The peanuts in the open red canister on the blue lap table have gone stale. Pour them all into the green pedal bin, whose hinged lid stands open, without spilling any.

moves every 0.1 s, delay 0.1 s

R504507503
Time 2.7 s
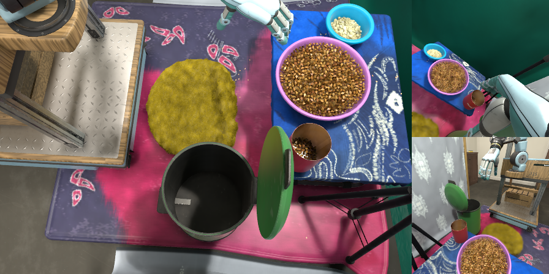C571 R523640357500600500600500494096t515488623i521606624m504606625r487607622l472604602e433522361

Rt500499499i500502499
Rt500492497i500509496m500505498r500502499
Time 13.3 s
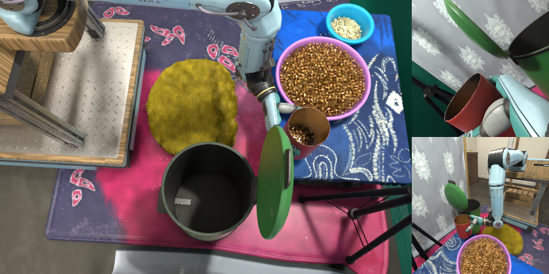C571 R566715330589511456456500410096t514490623i520608622m504605625r487606621l472606601e520624364

hold
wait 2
R495501504
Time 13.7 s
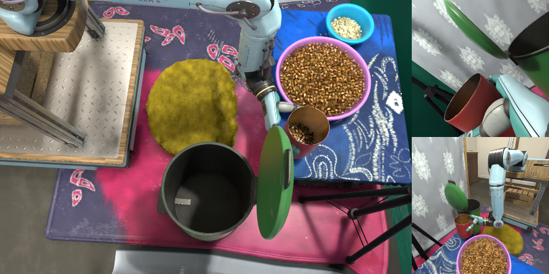C571 R566715330589511456456500410096t514490623i520608622m504605625r487606621l472606601e520624364

R489501509
R476499519
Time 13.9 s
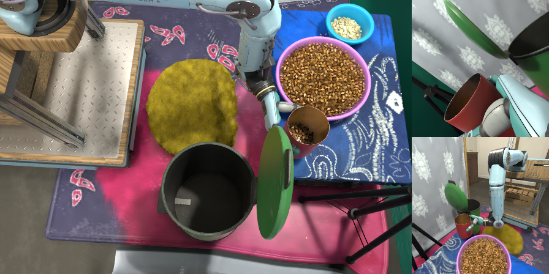C571 R565715331589511456456500410096t514490623i520608622m504605625r487606621l472606601e520623365

R465497528500501500500
R454493535500502500500t499521503i500487504e501482524
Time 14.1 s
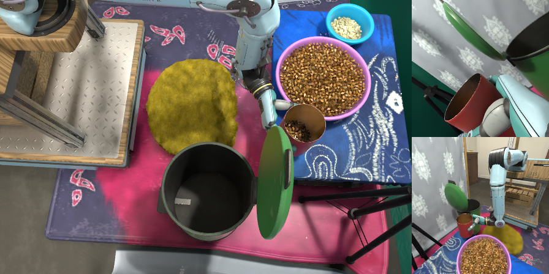C571 R563715332589511456456500410096t514490623i520608622m504605625r487606621l472606601e520623365

R448487538500504500500e501477537
R446479536499506500500e499470549
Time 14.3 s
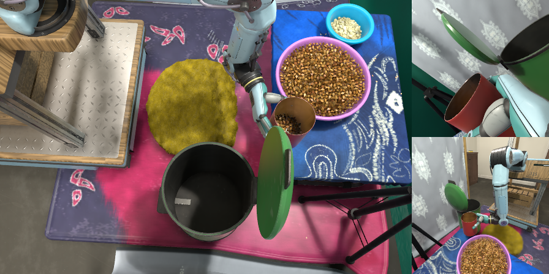C571 R553713339589511455455500411096t514490623i520608622m504605625r487606621l472606601e521621371

R445472530499510500500e496462553
R445465515499514501500e493456542
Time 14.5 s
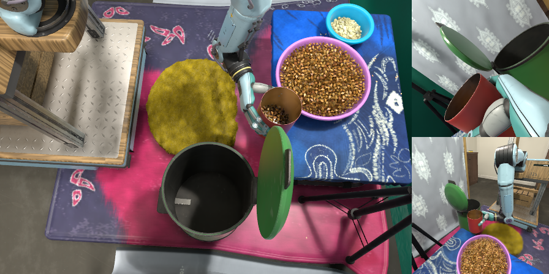C571 R547711344588511453453500412096t514490623i520608622m504605625r487606621l472606601e521619375

R446463500499516502500
R448464482498517506500t499520503r501490502
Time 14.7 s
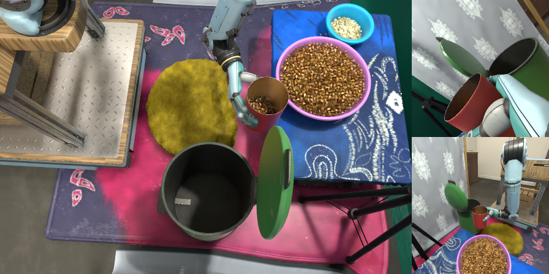C571 R537706348585511448447500415096t514490623i520608622m504605625r487606621l472606601e520614384

R450467470498516510500
R453472460497515515500
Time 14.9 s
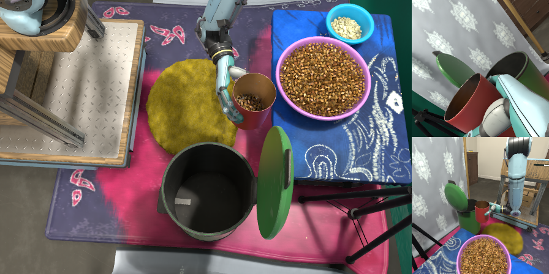C571 R528700346579512440440498420096t514490623i520608622m504605625r487606621l472606601e519608384

R454477457497514519500
R456482455497512521500
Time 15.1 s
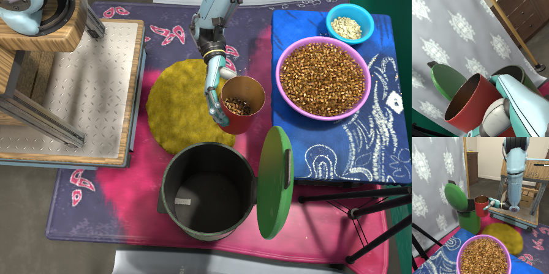C571 R520694340573517434434493425096t514489623i520608622m504605625r487606621l472606601e518602380

R457485455498512522500
R458489455499511523500e491475464
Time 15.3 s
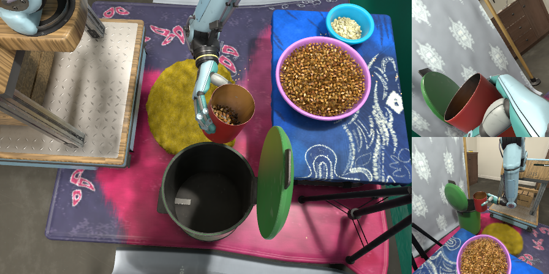C571 R513691332566524428430483430096t514489623i520608622m504605626r487606621l472606601e517598375

R458492455500511523500t498519503i500486504e490479462
R459495456500510524500e490484461
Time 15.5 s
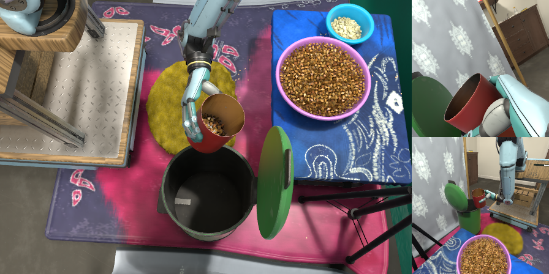C571 R505689324558531424429474435096t515489623i520608622m504605626r487606621l472606601e517595370

R461497458501510523500e490484465
R464500460501509524500e490489466
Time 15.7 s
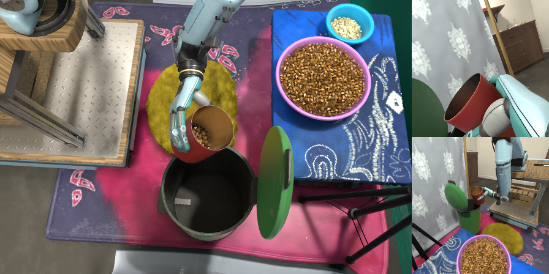C571 R497688315546539421430462440096t515489623i520608622m504605626r487605621l472606601e515593361

R467502463502508524500e491489471
R472505468503506525500e491494474
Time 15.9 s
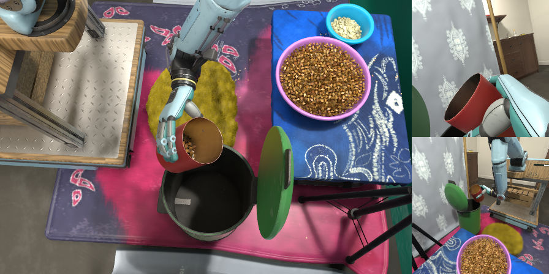C571 R492688310539544419431456442096t515489623i520608622m504604626r487605621l472606601e514593358

R478507474503505525500
R487508483503503525500
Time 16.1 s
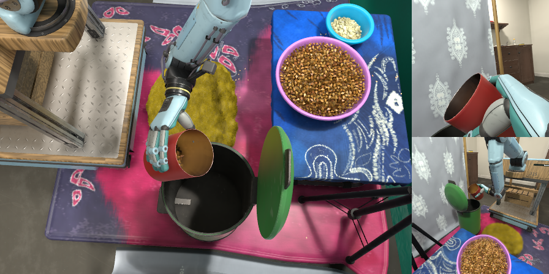C571 R485689303527551418437445445096t515489623i520608622m504604626r487605622l472606601e513593352

R496510490503502525500
R503510495504501525500
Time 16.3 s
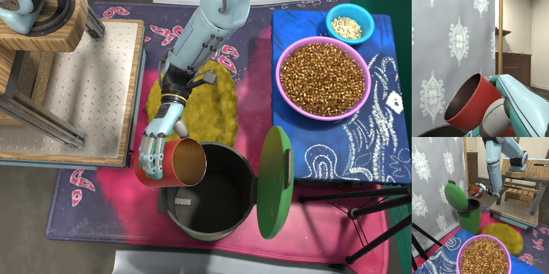C571 R483690300521555419443439445096t515489623i520608622m504604626r487605622l472606601e513594351

R507511498504501525500
R509511499504500525500
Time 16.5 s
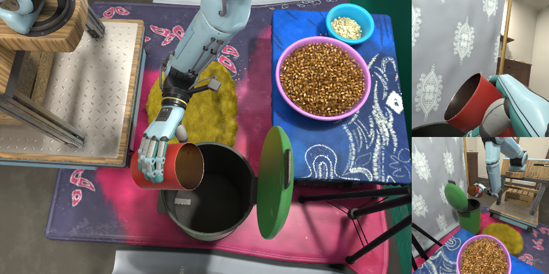C571 R483692299512558420451433444096t515489623i520608622m504604626r487605622l472606601e513594350

R510511499504500525500
R511510499504500525500
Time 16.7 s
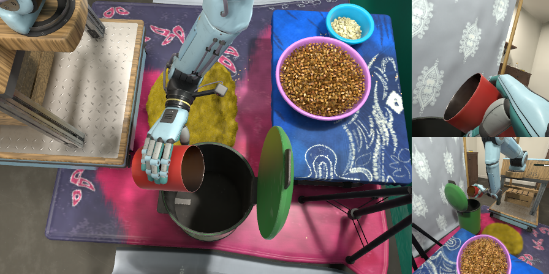C571 R483694299503561421461428443096t516489623i520608622m504604626r487605622l472606601e513595351

R511508499503500525500t496520503
R512507499503500525500e499496502
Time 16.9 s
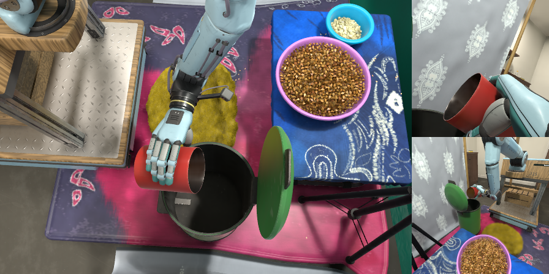C571 R485695299495563422471425441096t516489623i520607622m504604626r487605622l472606601e514596352

R513506499504500526500e498495501
R515504498504500526500e497492499
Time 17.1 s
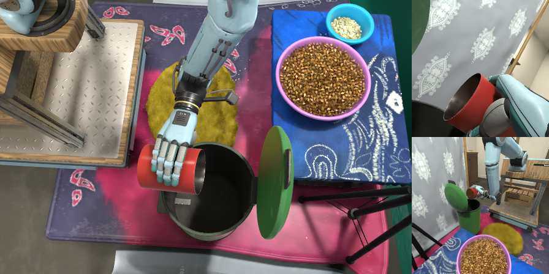C571 R486696299486562423482422440096t516489623i520607622m504604626r487605622l472606601e514596352

R515503498504500526500e498490502
R516500498504500525500e497490502
